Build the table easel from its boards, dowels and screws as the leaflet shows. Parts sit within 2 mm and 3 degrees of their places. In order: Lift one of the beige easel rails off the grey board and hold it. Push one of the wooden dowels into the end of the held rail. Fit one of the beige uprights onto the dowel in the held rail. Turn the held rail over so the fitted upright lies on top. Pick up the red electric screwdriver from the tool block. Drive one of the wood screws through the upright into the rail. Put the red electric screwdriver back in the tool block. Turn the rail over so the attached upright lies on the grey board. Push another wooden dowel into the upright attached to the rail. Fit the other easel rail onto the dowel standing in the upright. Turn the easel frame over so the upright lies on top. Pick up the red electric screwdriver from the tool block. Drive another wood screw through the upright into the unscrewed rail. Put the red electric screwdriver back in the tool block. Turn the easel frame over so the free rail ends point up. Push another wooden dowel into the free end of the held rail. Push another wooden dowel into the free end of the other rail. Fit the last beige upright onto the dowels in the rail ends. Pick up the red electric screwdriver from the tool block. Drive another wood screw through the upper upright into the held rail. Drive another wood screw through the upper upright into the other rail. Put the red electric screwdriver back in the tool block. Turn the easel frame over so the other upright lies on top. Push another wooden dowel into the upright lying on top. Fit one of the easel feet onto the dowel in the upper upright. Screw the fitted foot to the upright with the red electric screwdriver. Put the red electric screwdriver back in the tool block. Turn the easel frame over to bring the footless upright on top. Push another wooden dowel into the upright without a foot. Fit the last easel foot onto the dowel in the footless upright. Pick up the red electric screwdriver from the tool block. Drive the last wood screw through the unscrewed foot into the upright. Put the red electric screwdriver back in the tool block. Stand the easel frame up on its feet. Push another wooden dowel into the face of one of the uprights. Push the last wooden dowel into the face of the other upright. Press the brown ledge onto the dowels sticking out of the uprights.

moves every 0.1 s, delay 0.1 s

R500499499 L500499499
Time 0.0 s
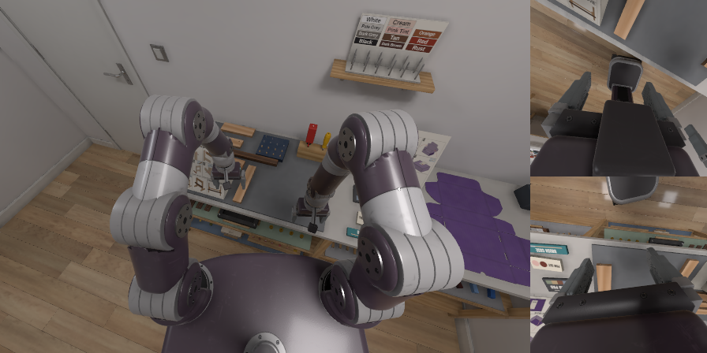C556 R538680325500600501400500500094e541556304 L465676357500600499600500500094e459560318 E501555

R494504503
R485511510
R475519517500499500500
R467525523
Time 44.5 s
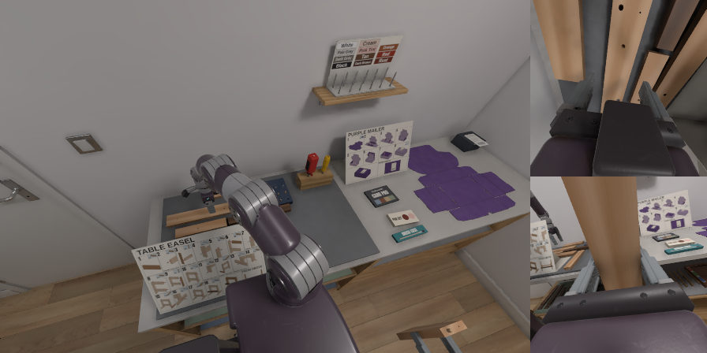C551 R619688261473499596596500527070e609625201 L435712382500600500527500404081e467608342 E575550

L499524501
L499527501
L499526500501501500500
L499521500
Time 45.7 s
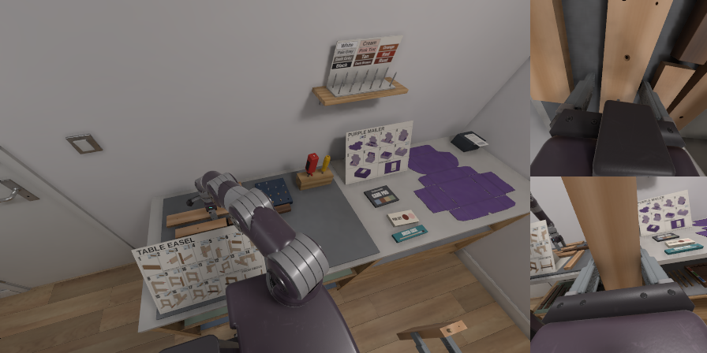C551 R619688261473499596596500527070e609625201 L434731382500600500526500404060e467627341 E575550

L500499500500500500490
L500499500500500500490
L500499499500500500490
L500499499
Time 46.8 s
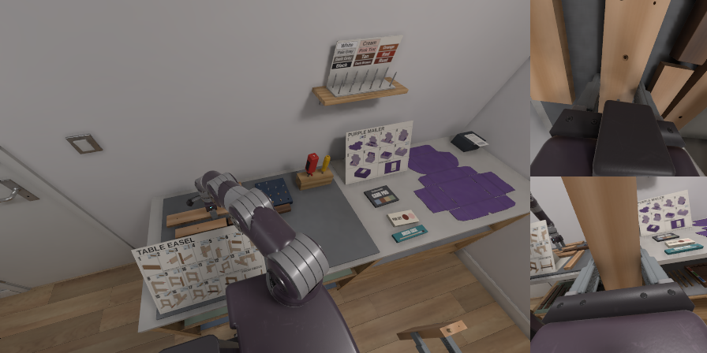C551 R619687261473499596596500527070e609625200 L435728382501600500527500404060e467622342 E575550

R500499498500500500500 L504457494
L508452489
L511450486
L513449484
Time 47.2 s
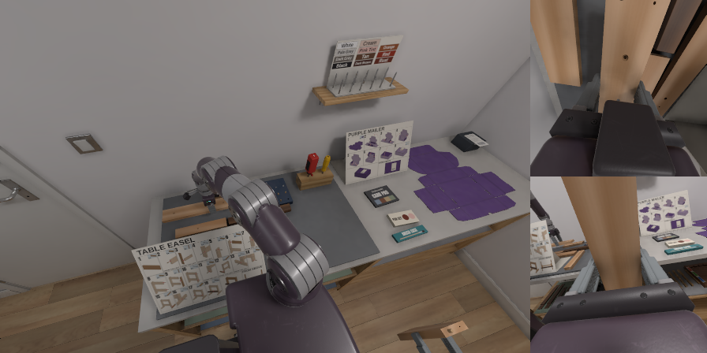C551 R619687261473500596596500527070e609624200 L437710379500600500527500404060e468599340 E575550

L514449483
L513450483
L512449483
L512450483
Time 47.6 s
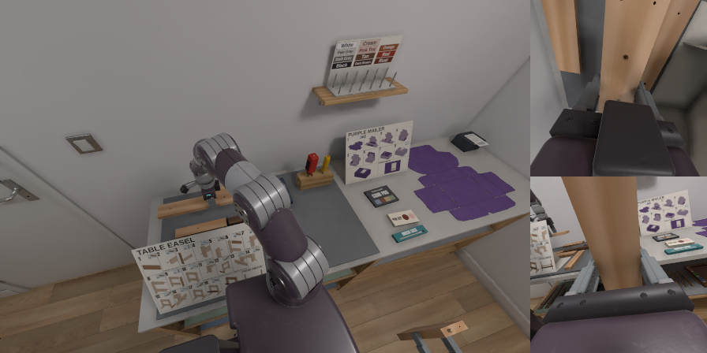C551 R619687261473500596596500527070e609624201 L442688372500600500527500404060e473577334 E575550

L513449483
L513450483
L512450484
L512450484
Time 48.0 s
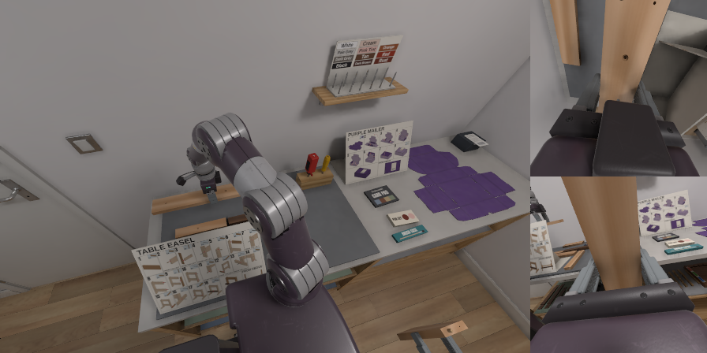C551 R619687261473500596596500527070e609624201 L448667366500600500527500404060e482560324 E575550

L512452484
L510459486
L507468489
L504481493
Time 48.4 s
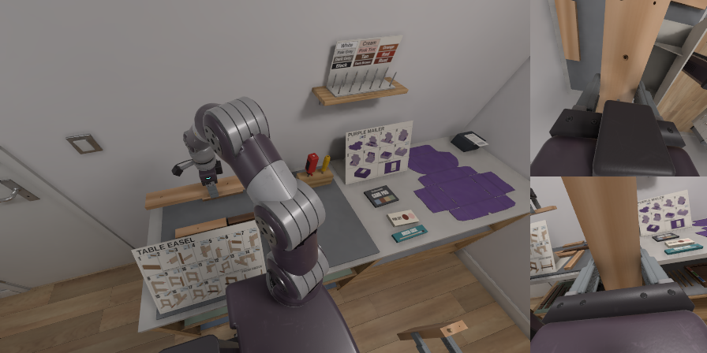C551 R619687261473500596596500527070e609624201 L453648360500600500527500404060e489549315 E575550

L501490497
L500495499
L500497499500500501500
R500499499
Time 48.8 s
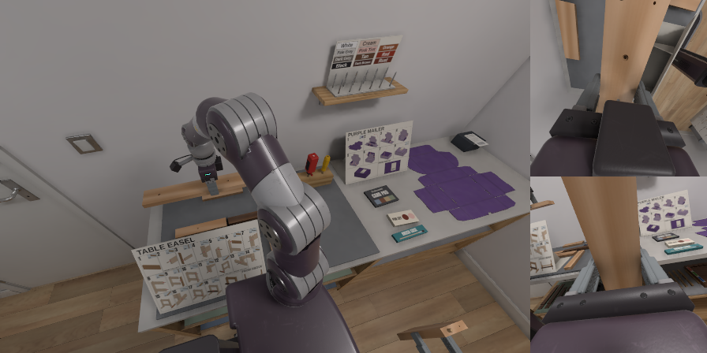C551 R619687261473500596596500527070e609624201 L454645359501600500527500404060e490548314 E575550

hold
hold
hold
B502497500
B509486500
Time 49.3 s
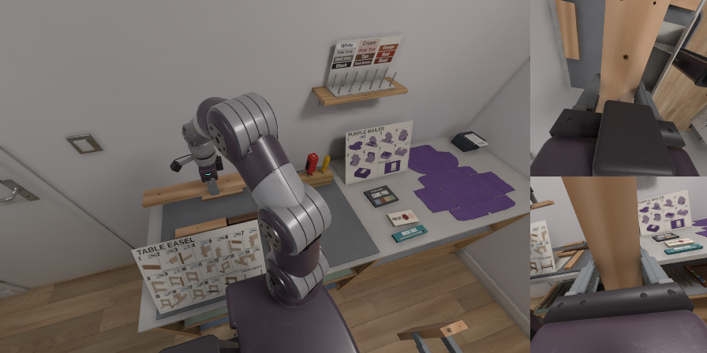C551 R619687261473500596596500527070e609624200 L454645359500600500527500404060e491548313 E575550

B517473500
B524463500
B526459499
B524462499
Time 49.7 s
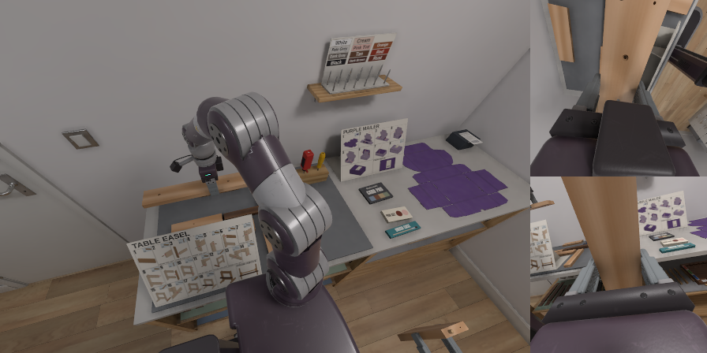C551 R620687260473500596596500527070e612625197 L455644358501600500527500404060e494547310 E575550

B518472500
B509486500
B503496503
B503499512
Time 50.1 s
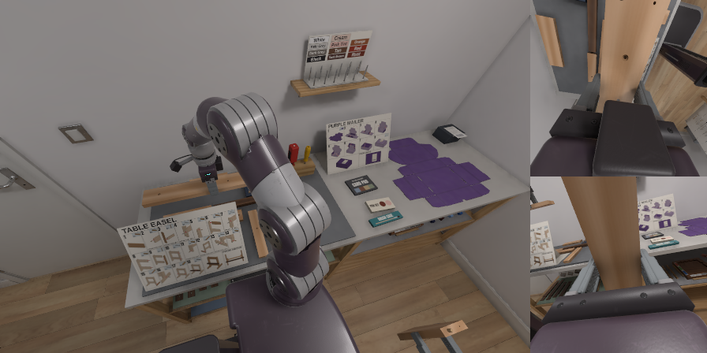C550 R617688262473499596596501527070e606624203 L452644360500600500527501404060e487548316 E575550

B507496524
B512492534
B516489544
B519487553
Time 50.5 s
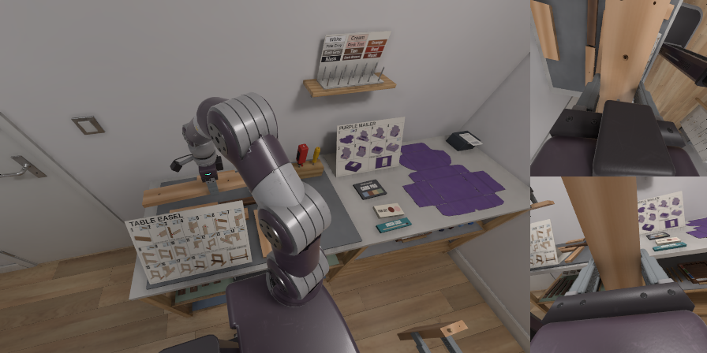C551 R619687260473500596596500527070e612624201 L454645358501600500526500404060e491548312 E575550

B522486561
B524485568
B525484571
B527483576
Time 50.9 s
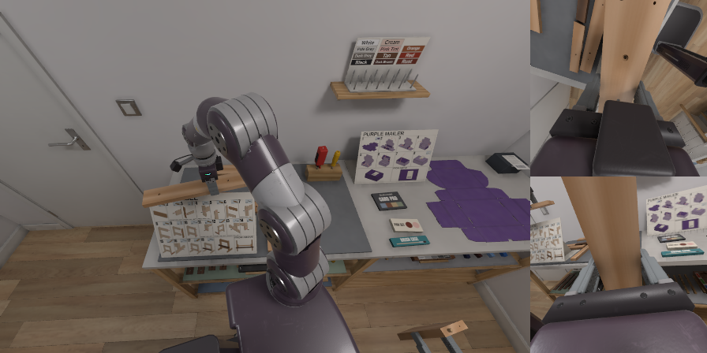C551 R619687261473500596596500527070e612624203 L454645359500600500527500404060e490548312 E575550

B527483576
B527483577
B526484575
B526484571
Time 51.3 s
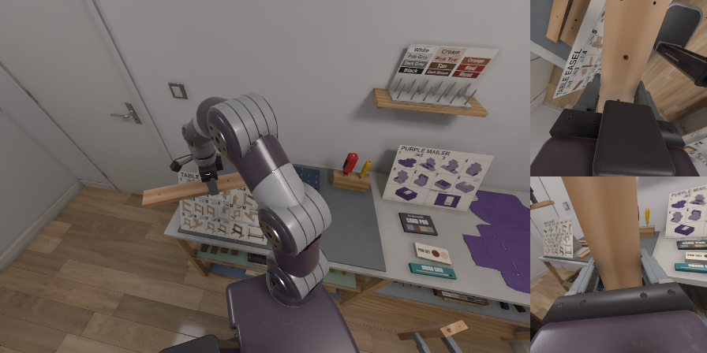C551 R619687261473500596596500527070e611624204 L454644359500600500527500404060e489548313 E575550

B524485567
B521487561
L499498499500500501500 B519488554
B516489544
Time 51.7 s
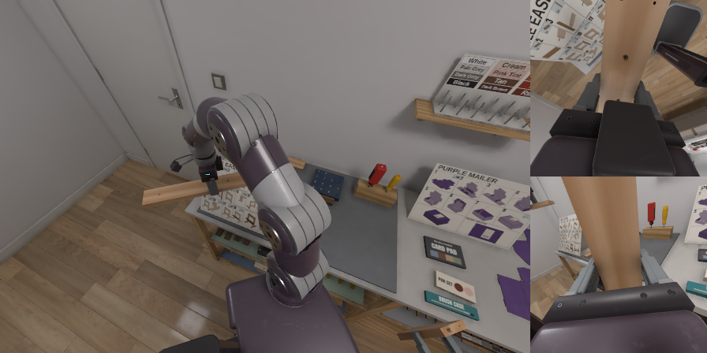C551 R619687261473500596596500527070e610624202 L454644359500600500527500404060e489548313 E575550

B512492534
B508495524
B504497512
B502498506
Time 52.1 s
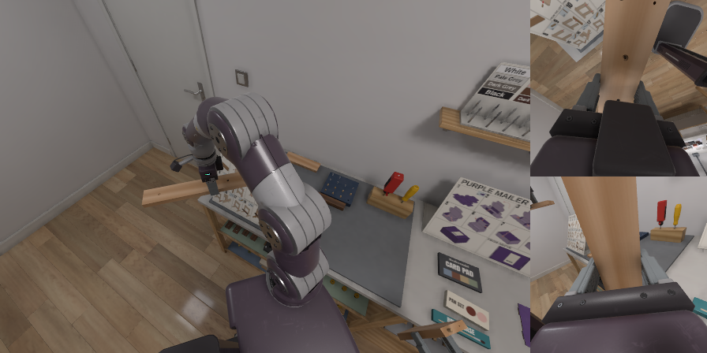C551 R618687261473500596596500527070e608624201 L453644359500600500527500404060e490548314 E575550

B502496510
B505493521
B508489533
B511485543
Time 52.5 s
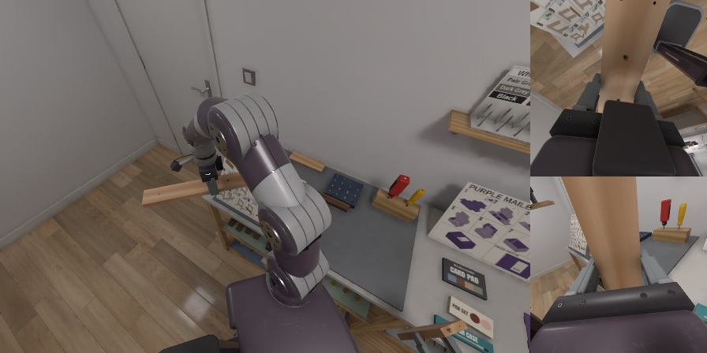C551 R619687261473500596596500527070e611624201 L454645359500600500526500404060e491548312 E575550

B514481552
B516479560
B518477567
B519476571
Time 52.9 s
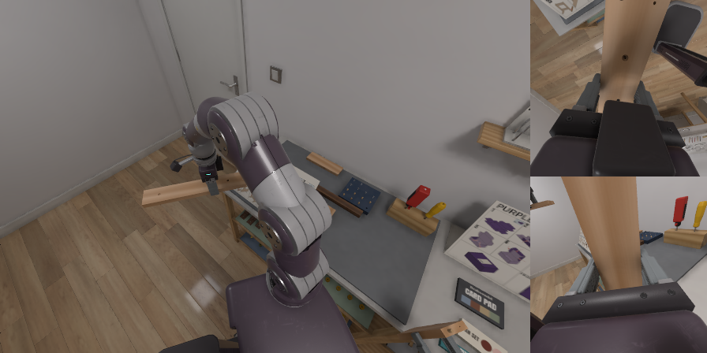C551 R619687261473500596596500527070e611624202 L454644359500600500527500404060e490548312 E575550

B520475575
B521474577
B521474575
B520475574
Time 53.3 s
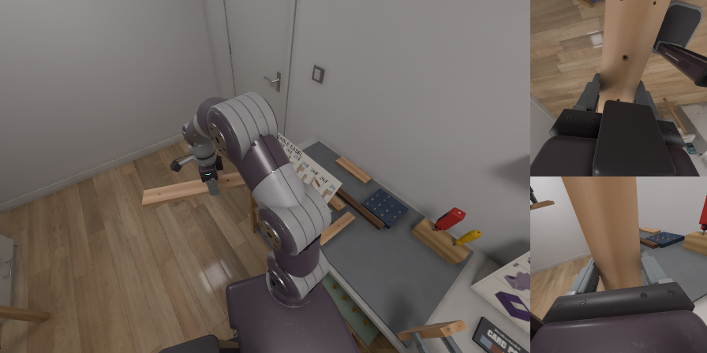C551 R619687261473500596596500527070e611624203 L454644359500600500527500404060e490548312 E575550

B519476571
B517478566
B515481557
B513483550
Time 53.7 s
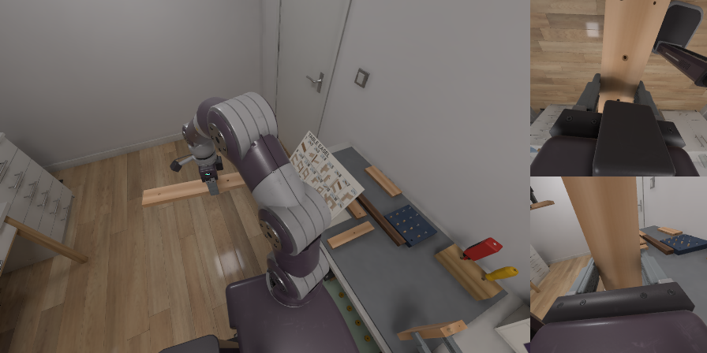C551 R619687261473500596596500527070e610624203 L454644359500600500527500404060e489548313 E575550

B510486540
B507490529
B505494518
B503497508
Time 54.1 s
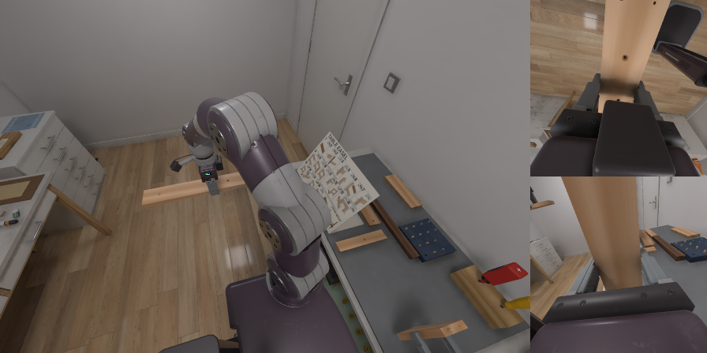C551 R619687261473500596596500527070e609624202 L454644359500600500527500404060e490548314 E575550

B508495501
B521488499
B534481499
B541477499
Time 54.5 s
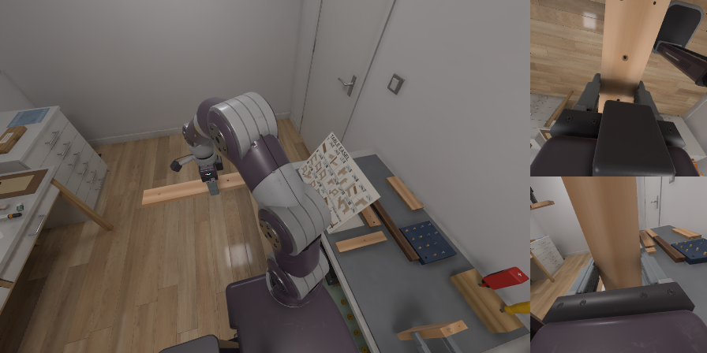C551 R620686260473500596596500527070e615624199 L455645358501600500526499404060e497548312 E575550

B543476499
B537479499
B524486499
B509494500
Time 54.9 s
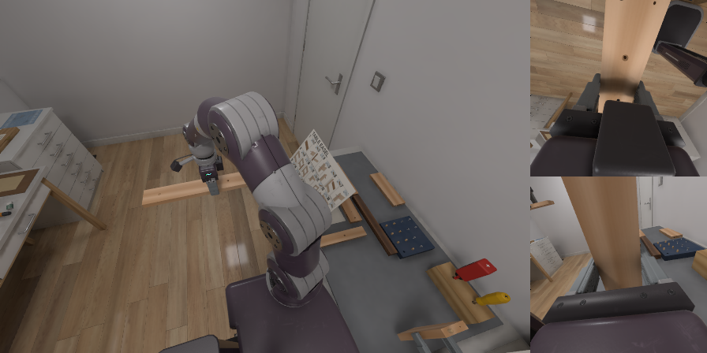C550 R617688262473499596596501527070e606624201 L452644359499600500527500404060e487548314 E575550

hold
hold
hold
hold
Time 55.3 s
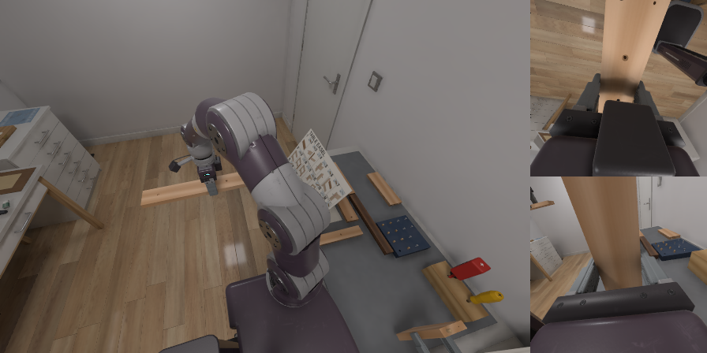C551 R619686261473500596596500527070e611624201 L454645359501600500527500404060e492548314 E575550

hold
hold
hold
hold
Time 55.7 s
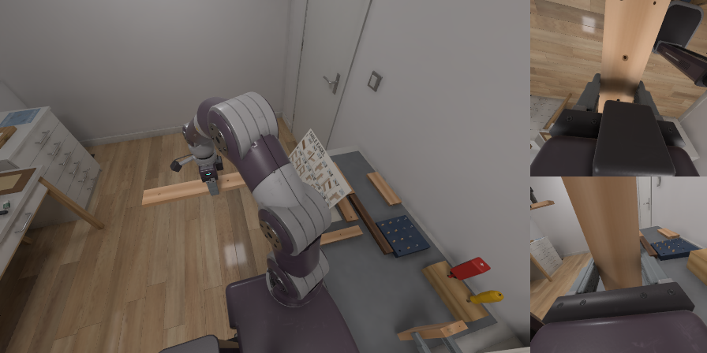C551 R618687261473500596596500527070e608624201 L453644359500600500527500404060e489548314 E575550

L498499499
E498500
E484503
E458508
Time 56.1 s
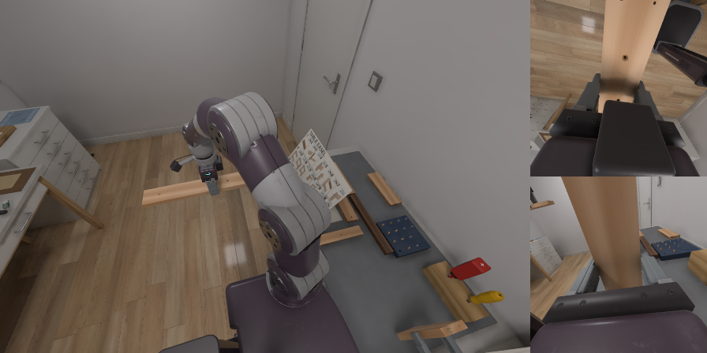C551 R619687261473500596596500527070e609624201 L454645359500600500527500404060e490548314 E575550

E425514
E394520
L500498499 E370524
E358526
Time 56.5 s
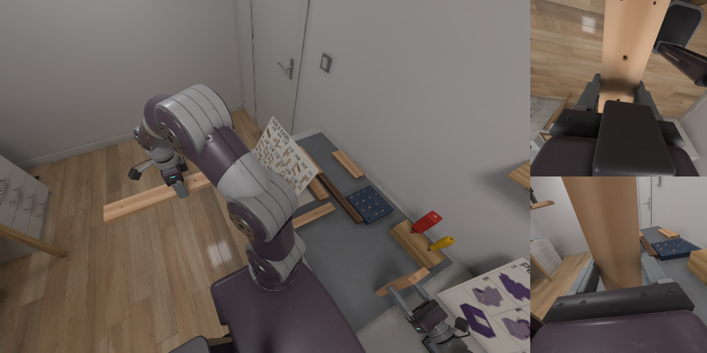C554 R601686300442500581581500558070e612623240 L413643337500600500558500418060e462547307 E555553

E358527
E370524
E394520
E426514
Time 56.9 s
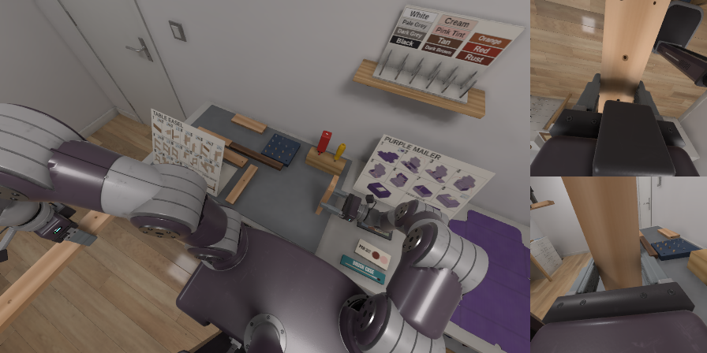C561 R544684347406500534534500594070e587621304 L368641271500600500594500465060e426545274 E521560

hold
hold
hold
hold
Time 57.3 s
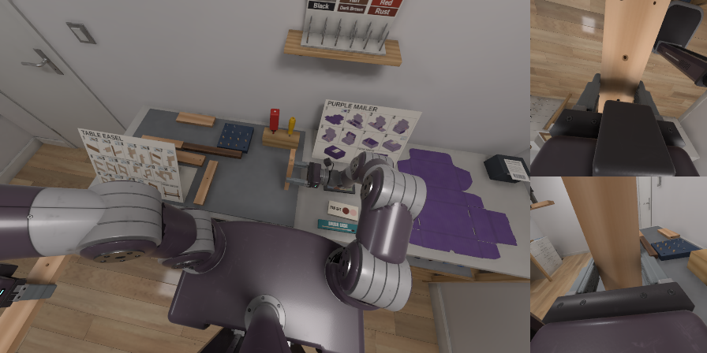C563 R521683354401500516516500599070e572620320 L363640245500600500599500484060e419544259 E510562

hold
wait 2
R502510499 L504485503499501503500
R503522499 L509474508498502505500
R504529499500501500500 L521474521499505503500
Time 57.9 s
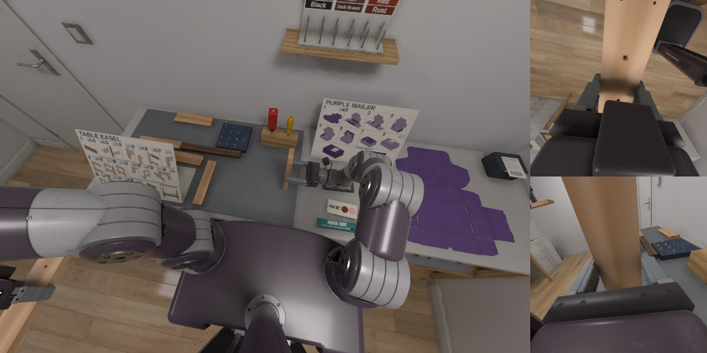C563 R521686354401500515515500599070e572626320 L364637246497600499599503483060e426541262 E510562

R504529499500502500500 L531482532500509500500
R502520499 L536490538500511497500
R501511499 L537496539501512495500
R500505499 L537499539501514495500
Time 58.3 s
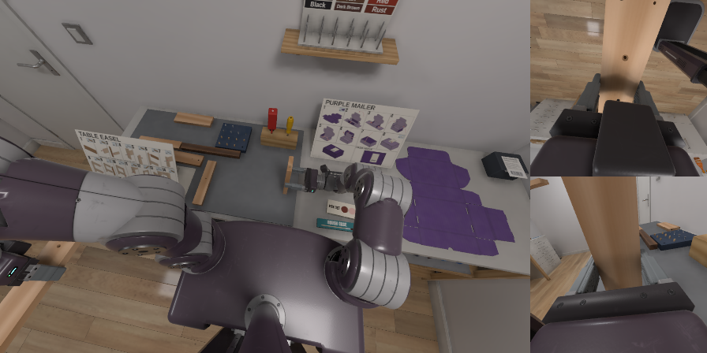C563 R521697354401499516516500599070e571635317 L376630260497600498595502470060e438535268 E510562

R500503499 L538500539501516496500
L538499538500517496500
R501501499 L538499538500518496500
L538499539500521497500
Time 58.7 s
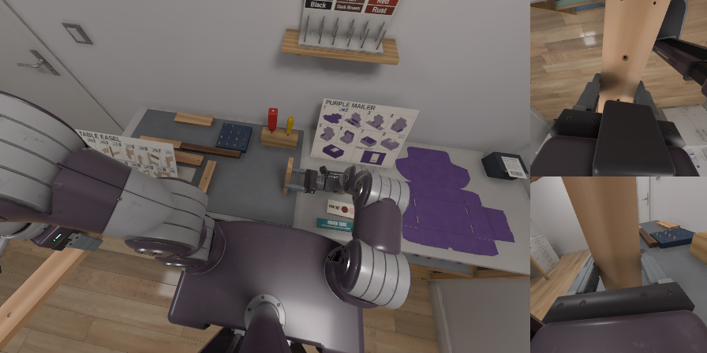C563 R522698354401499517517500599070e571637317 L393630278503600498585497447060e450533271 E510562

L538499539500523498500
L537499539501524498500
L537499538501525498500
L539499537500525499500
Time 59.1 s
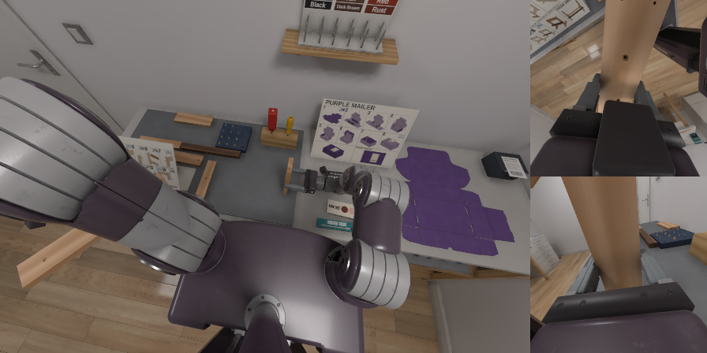C563 R522698354401499516516500599070e571637317 L409630296504600496561495421060e457532270 E510562

L541499536500523499500
L542499534502515500500
L544499531503506501500
L545499528504501501500
